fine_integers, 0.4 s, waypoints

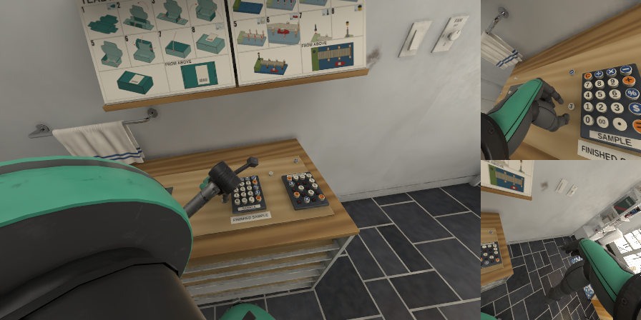R 482 -73 1281, 0 0 -100, 100 0 0, 96, tips 15 -12 123, 21 106 124, 4 106 125, -13 107 122, -28 104 102. L 317 388 812, 2 0 -100, -18 -98 -1, 13, tips 15 -28 124, 15 -66 126, 6 -44 74, -10 -40 66, -21 -39 60. Base. Head 43 34. Camera 129 60 1284, 51 56 -65, 67 -73 -10
48178,-7255,128074,22214,22207,16,9600,1494,-1202,12307,2112,10563,12424,394,10632,12533,-1255,10667,12163,-2815,10435,10223,31658,38815,81198,-31240,2761,-232,1252,1491,-2753,12412,1487,-6645,12570,629,-4366,7416,-1001,-4022,6579,-2138,-3866,5952,0,0,0,7498,6008

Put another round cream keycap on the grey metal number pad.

48178,-7248,128062,22214,22208,17,9600,1492,-1200,12307,2112,10562,12425,393,10631,12533,-1256,10665,12164,-2815,10434,10224,32405,39799,77601,-31239,2774,-210,1281,1517,-2814,12412,1475,-6608,12566,622,-4371,7422,-1008,-4020,6567,-2110,-3869,5955,-3,3,-1,7495,6006
